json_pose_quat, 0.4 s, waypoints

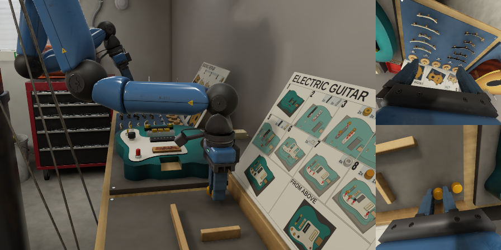R 440 -438 900, 0 0 -100, 14 99 0, 24. L 352 286 1065, 37 0 -93, 0 100 0, 94. Base. Camera 151 -1036 1260, 32 90 -28, 94 -33 1
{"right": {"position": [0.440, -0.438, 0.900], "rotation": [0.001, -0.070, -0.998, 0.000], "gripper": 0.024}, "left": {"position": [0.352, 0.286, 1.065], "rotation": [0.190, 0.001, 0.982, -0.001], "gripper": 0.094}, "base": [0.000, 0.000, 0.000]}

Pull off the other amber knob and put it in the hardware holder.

{"right": {"position": [0.440, -0.437, 0.884], "rotation": [-0.001, -0.070, -0.998, 0.001], "gripper": 0.035}}
